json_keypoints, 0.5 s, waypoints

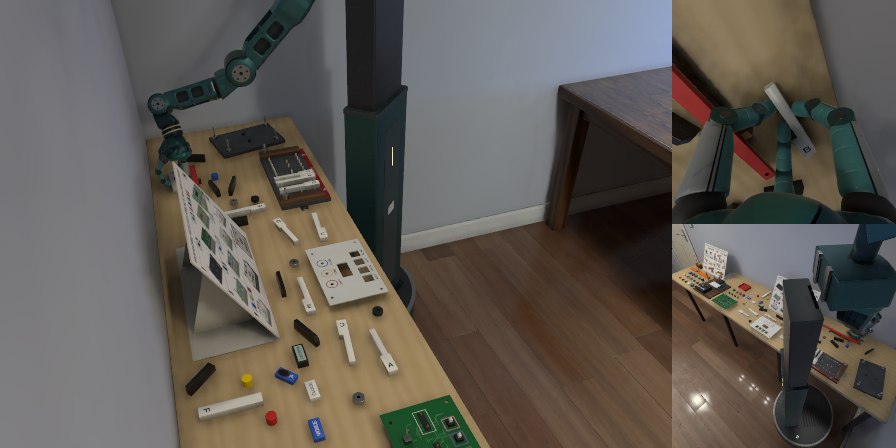R 413 356 19, 13 15 -98, 97 -20 10, 23, tips 0 -20 152, 17 10 152, -17 10 152. Base. Camera -791 1507 954, 39 -72 -58, -89 -46 -3
{"arm": {"points": [397.8, 338.9, 136.3, 392.6, 360.8, 16.5, 434.2, 352.2, 20.7], "thumb": [0.0, -19.8, 152.0], "index": [17.0, 9.8, 152.0], "middle": [-17.0, 9.8, 151.9]}, "base": [0.0, 0.0, 0.000]}

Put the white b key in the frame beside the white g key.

{"arm": {"points": [397.8, 338.9, 136.3, 403.3, 358.5, 17.6, 423.4, 354.4, 19.6], "thumb": [0.0, -9.7, 148.0], "index": [4.1, 2.3, 145.3], "middle": [-4.4, 1.9, 145.9]}, "base": [0.1, 0.0, 0.000]}
